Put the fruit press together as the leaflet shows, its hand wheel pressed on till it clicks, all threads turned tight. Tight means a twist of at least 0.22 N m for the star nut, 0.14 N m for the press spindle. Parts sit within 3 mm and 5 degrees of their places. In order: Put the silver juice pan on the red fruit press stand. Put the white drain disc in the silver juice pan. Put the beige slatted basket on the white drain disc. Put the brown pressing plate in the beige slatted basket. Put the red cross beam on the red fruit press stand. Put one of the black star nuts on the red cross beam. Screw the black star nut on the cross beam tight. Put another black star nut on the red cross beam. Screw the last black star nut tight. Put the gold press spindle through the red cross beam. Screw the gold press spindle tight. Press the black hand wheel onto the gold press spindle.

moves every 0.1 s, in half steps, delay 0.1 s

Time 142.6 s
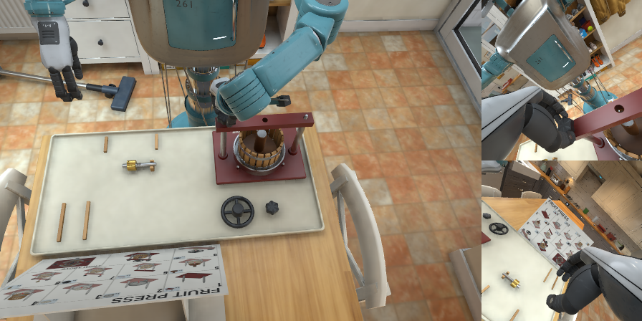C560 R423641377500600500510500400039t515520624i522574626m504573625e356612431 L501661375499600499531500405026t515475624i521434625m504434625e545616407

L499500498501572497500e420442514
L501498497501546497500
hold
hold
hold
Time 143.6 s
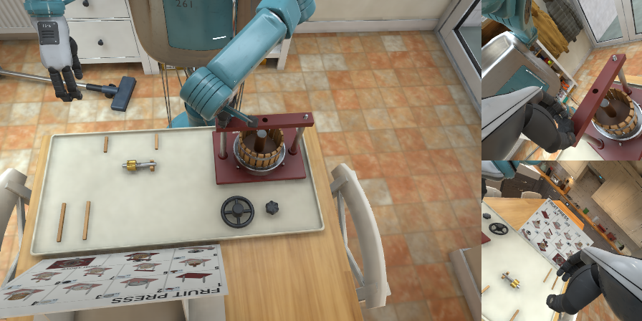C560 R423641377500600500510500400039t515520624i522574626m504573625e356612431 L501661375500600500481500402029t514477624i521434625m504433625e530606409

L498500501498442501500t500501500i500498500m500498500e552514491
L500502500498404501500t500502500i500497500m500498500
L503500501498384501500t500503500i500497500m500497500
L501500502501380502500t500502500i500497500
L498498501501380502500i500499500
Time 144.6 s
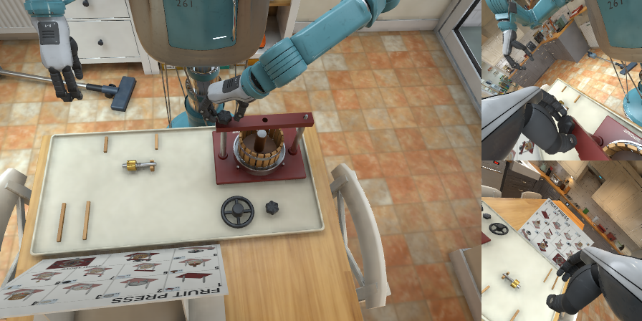C560 R423641377500600500510500401039t515520624i522574626m504573625e356612431 L501661375501600500600499502038t515480624i521427625m504427625e575602418

L498498501499418503500
L499498503499444503500
L498502501501462502500
L499502498500468500500
L500500500500470500500e443434519
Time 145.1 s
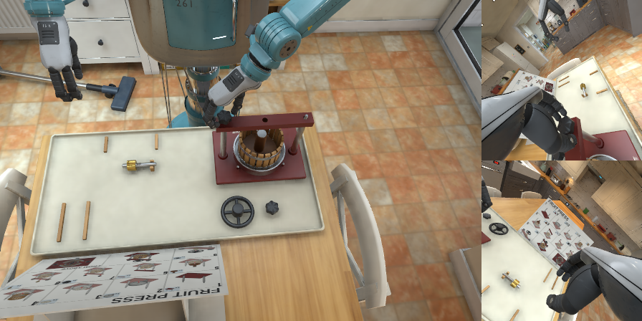C560 R423641377500600500510500400039t515520624i522574626m504573625e356612431 L500661375500600500582500557039t515480624i521427625m504426625e573582426

L501498502500470500500
L500500500500470500500e425440522
L502500499500470500500e441458516
L502500499502468499500e460474513
L500500500502464499500e476486507
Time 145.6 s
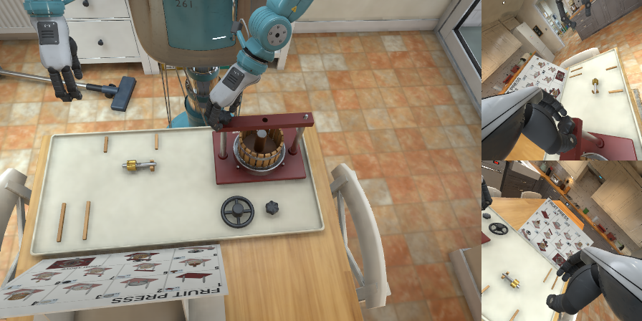C560 R423641377500600500510500400039t515520624i522574626m504573625e356612431 L500661375500600500564500576039t515480624i521427625m504426625e557567431

L500500500500460500500e494500499
L499498498498460501500e513512491
L499500498498460501500e520520486
L499500498500462500500e513522484
L499500498500448500500e509528477
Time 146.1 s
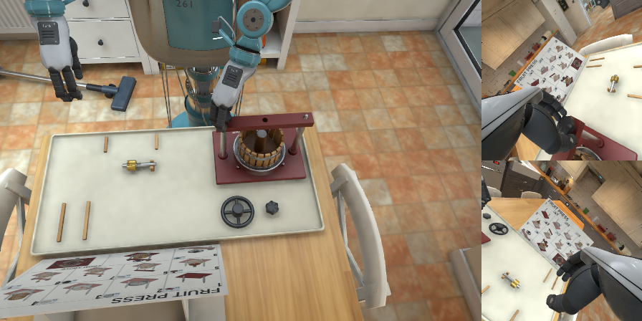C560 R423641377500600500510500400039t515520624i522574626m504573625e356612431 L500661375500600500534500594039t515480624i521427625m504426625e557567430

L499500498500416500500e496546459
L501500497500390500500e479570441
L501500497500382500500e462582437
L502502499502380499500
L501502502502380499500
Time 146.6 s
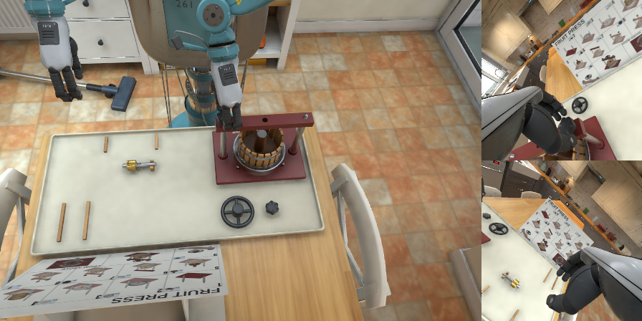C560 R423641377500600500510500400039t515520624i522574626m504573625e356612431 L500661374499600500453499588039t515480624i521427625m504426625e554581419

L499500503501380497500
L498500501499380498500e433568469
L499500498500380500500e455602463
L504504499502380499500
L506504501502402499500e457536493
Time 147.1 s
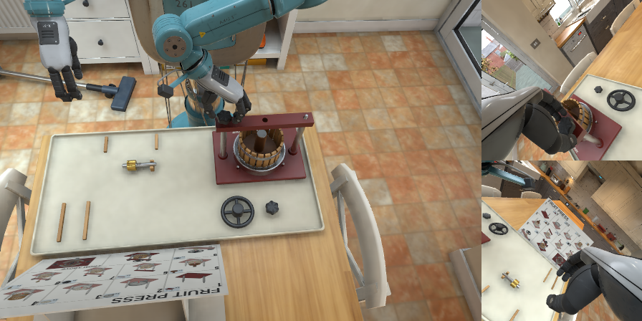C560 R423641377500600500510500400039t515520624i522574626m504573625e356612431 L500660374499600500400499499039t515480624i521426625m504426625e537597411

L499500503499448498500
L498498501
hold
hold
Lt500498500i500502500m500502500
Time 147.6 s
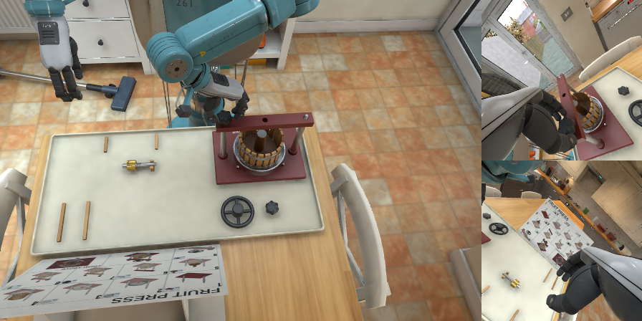C560 R423641377500600500510500400039t515520624i522574626m504573625e356612431 L501661375500600500406500465039t515480624i521426625m504426625e531601410

L500500500501502502500t500496500i500505500m500505500
L500500500
L500500500500502500500t500496500i500505500m500505500
Lt500502500i500505500m500505500
L500500500500504500500i500505500m500505500
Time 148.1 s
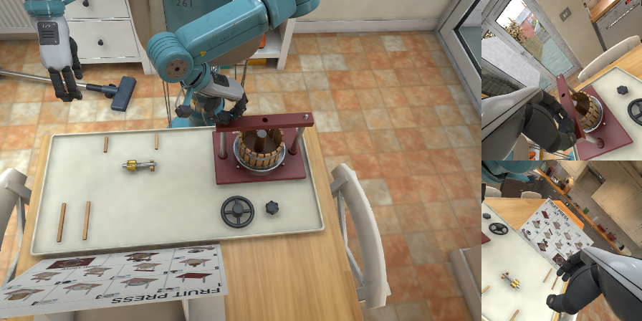C560 R423641377500600500510500400039t515520624i522574626m504573625e356612431 L501661375500600500406500467030t515478624i521432625m504432625e531601410

Lt500500501i500501500m501500500
L500500500500504500500t500490499i499505499m500502499
L499500498500508500500t501481496i499510497m500504498
L500500500500518500500t502476493i499515495m500507497e508502497
L500500500500556500500m500508497e530508494
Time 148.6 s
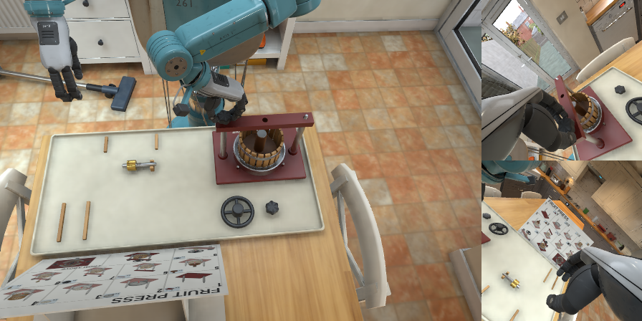C560 R423641377500600500510500400039t515520624i522574626m504573625e356612431 L501661375500600500404500472027t515476624i521434626m504434625e532601410

L500500500500594500500t501477494i499517495m501510497e548488499
L497500499500616500500e553444514
L498500501500620500500t501477493m501509497e561434522
L499500503500618500500
L499500503500618500500
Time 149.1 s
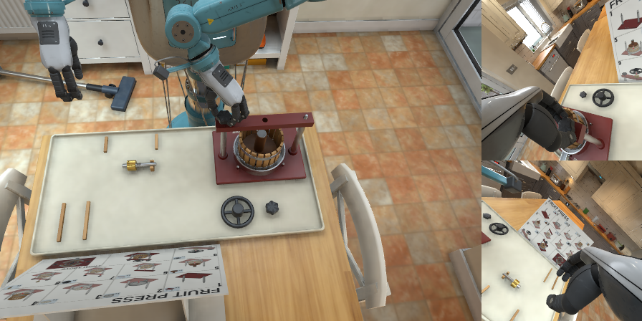C560 R423641377500600500510500400039t515520624i522574626m504573625e356612431 L500661374500600500418500557026t516476624i521435626m504435625e543593412

L499500503500620500500
L499500503503620501500
L499502503503618501500
L501502504501616502500e597522536
L502500503501606502500
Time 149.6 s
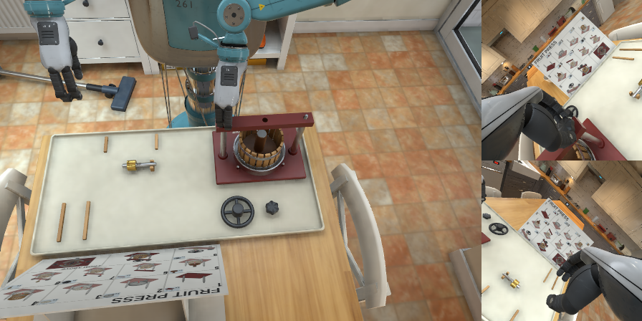C560 R423641376500600500510500400039t515520624i522574626m504573625e356612431 L500661375500600500511500599026t516476624i521434626m504435625e569594418

L502502503501596502500t499478493i500517494
L504502502501588502500
L504502502501582502500
L504502502501578502500e512530499
L504500499502578499500
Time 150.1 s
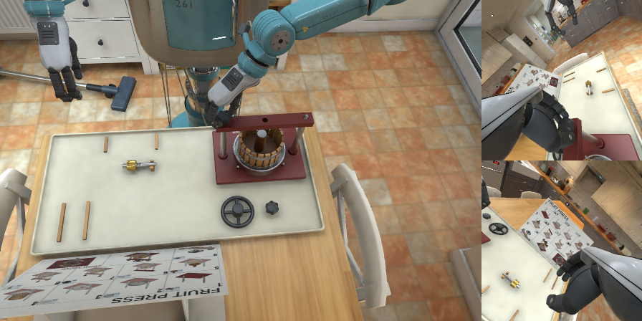C560 R423641377500600500510500400039t515520624i522574626m504573625e356612431 L500661375500600499581500558026t514475624i522435626m504434625e582600423

L504500499502582499500
L504502499503588501500
L504502499503598501500t503478494e447546461
L504502499502610499500
L503502498502618499500
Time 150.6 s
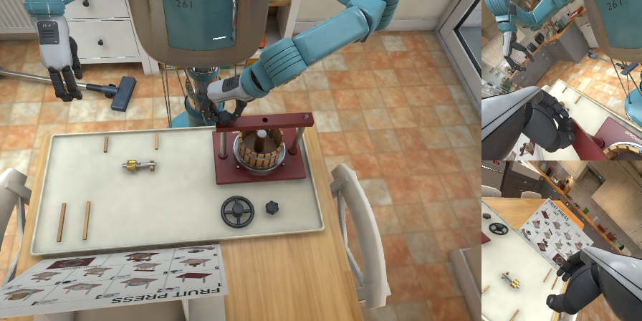C560 R423641377500600500510500400039t515520624i522574626m504573625e356612431 L500661376500600499598500482026t514475624i522435625m505434625e577612418

L505502497503620498500
L505502497503620498500e371500467
L503502498502620499500
L503500498501608497500e381484489
L502502499502592496500e397464502
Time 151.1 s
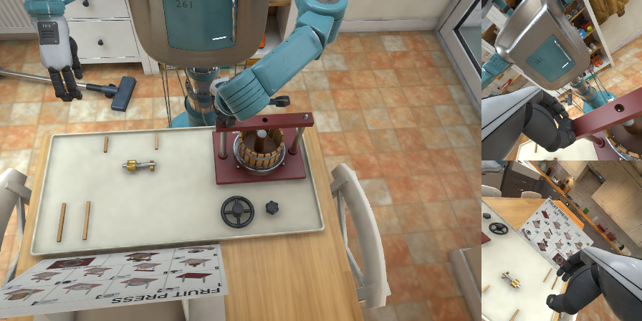C560 R423641377500600500510500400039t515520624i522574626m504573625e356613431 L501661375499600499531500405026t515476624i522435625m505434625e548615408

L502500499501582497500e414448508
L501500497501560497500e436458512
L501500497500530500500
L502500499500508500500
hold
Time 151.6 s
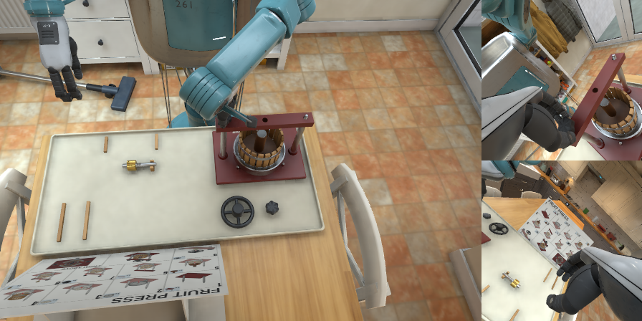C560 R423641377500600500510500400039t515520624i522574626m504573625e356613431 L501661375499600500479500402026t515476624i522435625m505434625e530606409

hold
Lt502482496i499512497m500507498
L500500500500494500500t501494499i499504499m500502499
L500500500500490500500t500501500i500499500m500499500
L500500500500480500500t500501500i500499500m500499500
L500502500500444500500t500502500i500498500m500498500e548520492
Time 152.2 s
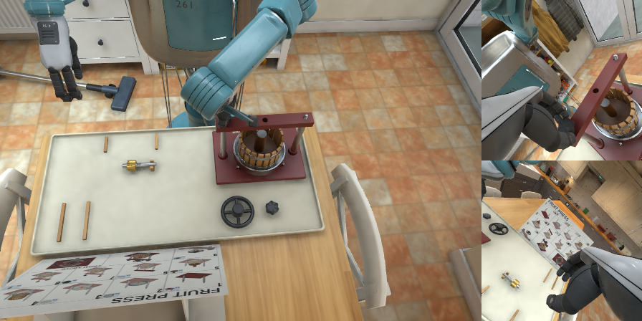C560 R423641377500600500510500400039t515520624i522574626m504573625e356613431 L501661375500600500483500402028t514477624i522434626m504433625e530606409

L500502500500404500500t500502500i500498500m500498500
L502500499500384500500t501505500i500493500m500494500
L500498500501380502500t501503500i499493500
L497498502499380503500t501501500m500496500
L497498502499378503500i499498500
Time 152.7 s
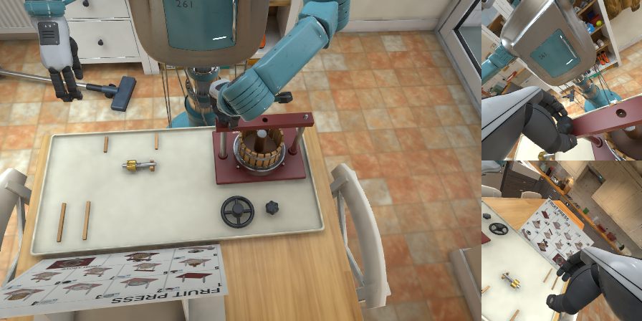C560 R423641377500600500510500400039t515520624i522574626m504573625e356612431 L501661375501600500558499419039t515481624i522428626m504427626e553608409

L499498503499378503500t500499500
L499498503499382503500i500501500
L498498501499392503500e557436548
L497500499499402503500
L498500501499418503500e489406534
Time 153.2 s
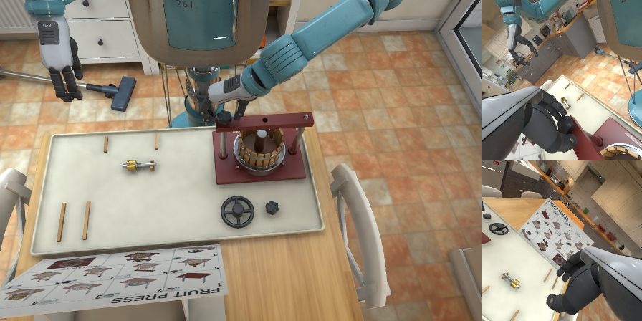C560 R423641377500600500510500400039t515520624i522574626m504573625e356612431 L501661375501600500599499511040t515481624i521426626m504426626e578599420

L498500501501442502500
L500500500501460502500
L500500500500468500500
L500500500500470500500
R500500500 L498500501500472500500
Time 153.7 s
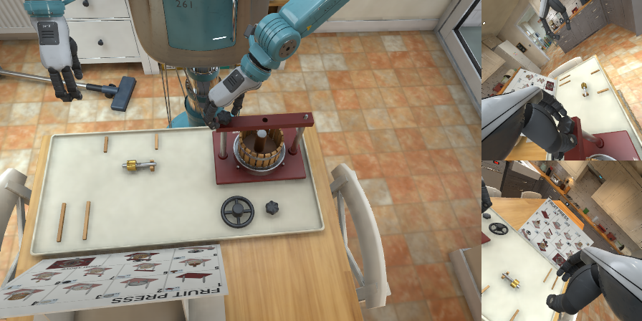C560 R423641377500600500510500400039t515520624i522574626m504573625e356612431 L500661375500600500581500558040t515481624i521426626m504426626e572580427

L498500501500472500500
L502500499500470500500e427444521
L502500499500468500500e445462516
L500500500502464499500e470480509
L500500500500460500500e496498501
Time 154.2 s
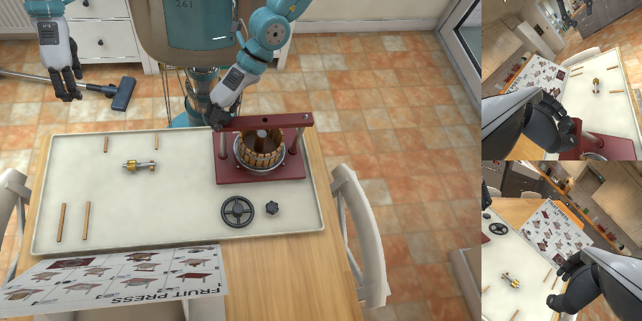C560 R423641377500600500510500400039t515520624i522574626m504573625e356612431 L500661375500600500563500578040t515481624i521426626m504426626e556566431

L499498498500458500500e513514491
L499498496498460501500e520520486
L499498498500460500500e513522484
L500500500500446500500e507530476
L499502498500416500500e496548459
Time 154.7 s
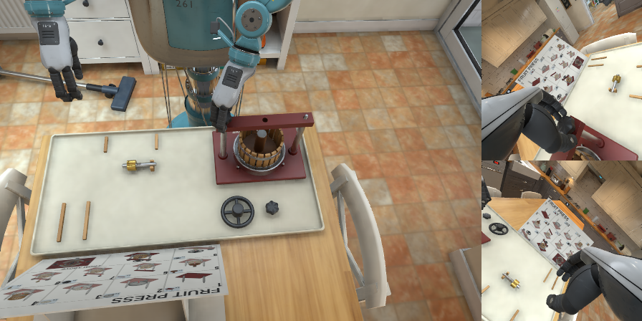C560 R423641377500600500510500400039t515520624i522574626m504573625e356612431 L500661375500600500532500595040t515481624i521426626m504426626e558569429

L501500497500392500500e479572441
L501500497500380500500e457574440
L502500499500378500500
L501502502501380497500
L498502501501380497500
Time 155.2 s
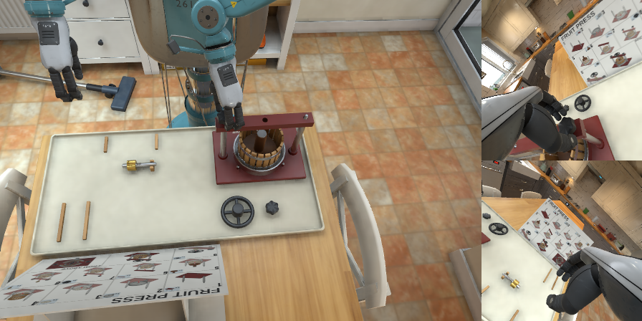C560 R423641376500600500510500400039t515520624i522574626m504573625e356612431 L500661374499600500443499582040t515481624i521426626m504426626e550583417

L497500499500380500500e440572468
L500500500500380500500e460606462
L506504501502380499500
L504504502502402499500e458536495
L499500503500448500500
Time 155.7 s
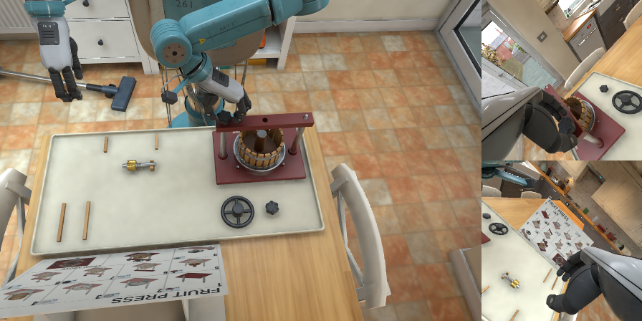C560 R423641376500600500510500400039t515520624i522574626m504573625e356612431 L501661375499600500401499488040t515481624i521426626m504426626e535601410

hold
L502500499
hold
hold
hold
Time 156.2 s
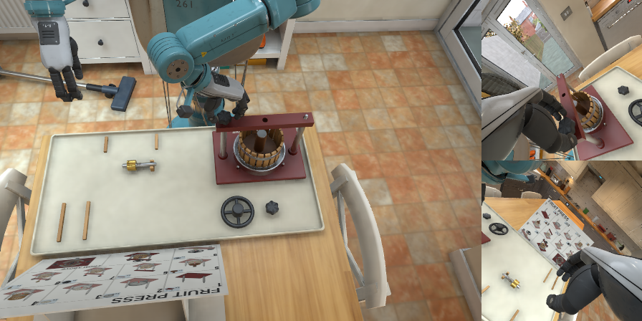C560 R423641376500600500510500400039t515520624i522574626m504573625e356612431 L501661375499600500406499465040t515481624i521426626m504426626e532602410

Lt500495500i500506500m500506500
L500500500500502500500
Lt500495500i500507500m500506500
L500500500500502500500t500501500i500507500m500506500
L500500500500502500500t500501500i500507500m500506500
L500500500500504500500t500499499i500503499m500501499
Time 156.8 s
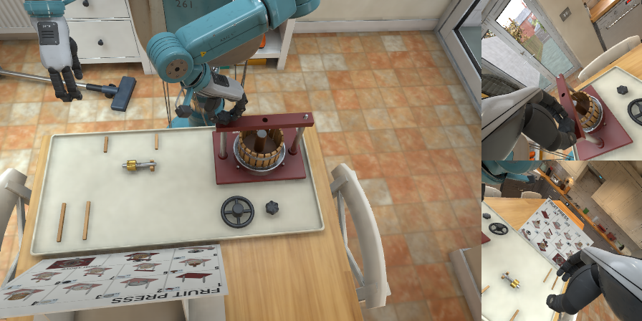C560 R423641376500600500510500400039t515520624i522574626m504573625e356612431 L501661375499600500406499467030t515478625i521433626m504432626e532602410

Lt501488498i499506498m500502499
L497502499500504500500t501479495i499511496m500504498
L500500500500508500500t502474493i499516495m500507497
L500500500500518500500i499517494m500508497
L500500500500556500500t501476493e528496498
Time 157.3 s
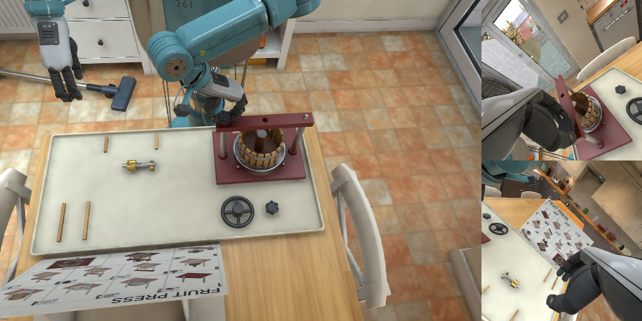C560 R423641376500600500510500400039t515520624i522574626m504573625e356612431 L501661375500600500404499471027t516476624i521434626m504434625e532601410

L497500499500594500500m500508497e544474504
L498500501500614500500e556456510
L498500501500620500500
L499500503502620499500
L499500503500620500500
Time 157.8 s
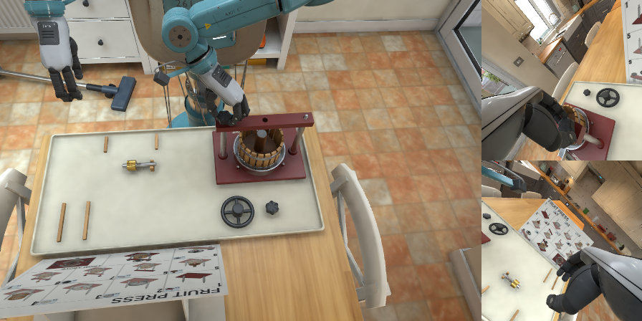C560 R423641377500600500510500400039t515520624i522574626m504573625e356612431 L500661374500600500412500548026t516476624i520435626m504434625e544594411

L499500503500618500500
L501500504500618500500e607506529
L501502504501620502500
L502502503501618502500e595520537
L502500503500606500500t499477493i500518494
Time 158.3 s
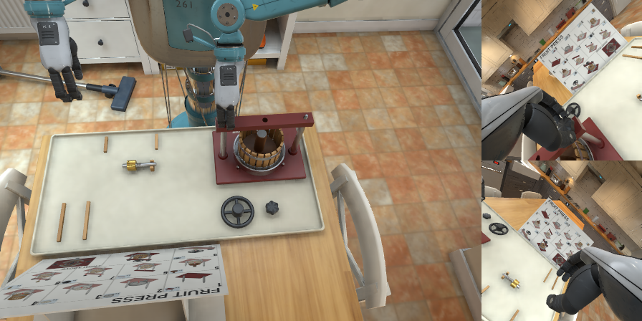C560 R423641376500600500510500400039t515520624i522574626m504573625e356613431 L500661375500600500501500600026t516475624i520434626m504434625e569595418

L502500503500596500500
L504502502501588502500
L504502499501582502500
L504502499501580502500e511536498
L504502499503580501500
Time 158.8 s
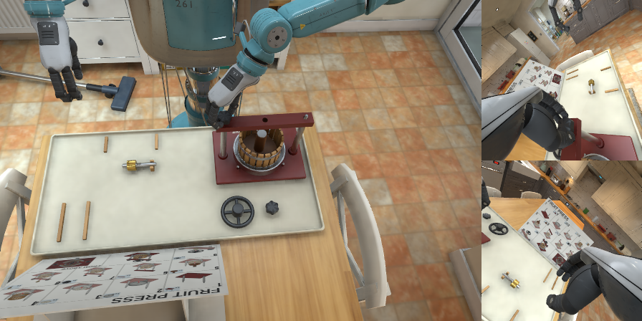C560 R423641376500600500510500400039t515520624i522574626m504573625e356612431 L500661375500600499577500564026t514475624i521434626m504433625e583601423

L504500499503586501500
L504502499502590499500e468548471
L503502498502600499500
L503502498502610499500
L503502498503618501500e398524453
